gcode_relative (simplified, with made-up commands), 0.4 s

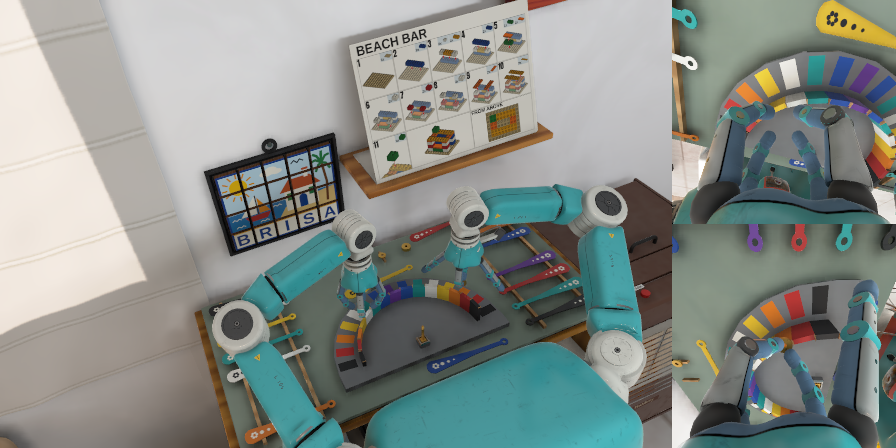R 414 -149 99, 3 0 -100, -70 71 -2, 5, tips 0 -9 122, 87 0 116, 0 9 122, -87 0 116. L 448 83 101, -2 1 -100, 91 -40 -2, 32, tips 0 23 124, 23 0 123, 0 -23 124, -22 0 123. Base. Camera -361 352 1061, 73 -21 -64, -36 -93 -11

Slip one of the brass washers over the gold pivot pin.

T1 G91 G1 X-41.5 Y85.0 Z9.3 A-0.3 B0.7 C8.7 S0.6
T2 G91 G1 X58.1 Y54.1 Z-13.6 A-0.5 B-0.4 C-30.6 S32.5
